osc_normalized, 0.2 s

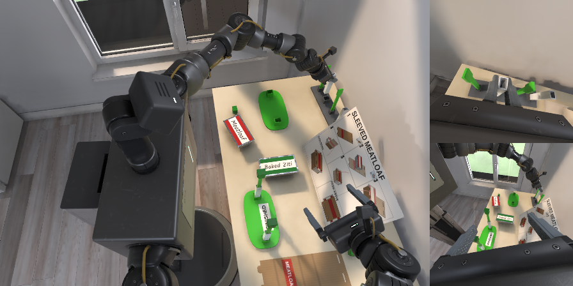R 486 -66 464, -25 82 -52, 88 41 23, 110. L 704 587 173, 71 14 -69, 19 -98 -1, 15. Camera 248 -298 1183, -5 49 -87, 100 0 -6

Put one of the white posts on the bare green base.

[0.000, 0.000, 0.000, 0.000, 0.000, 0.000, -1.00, -0.274, 0.055, 0.016, -0.004, 0.000, -0.016, 1.00]
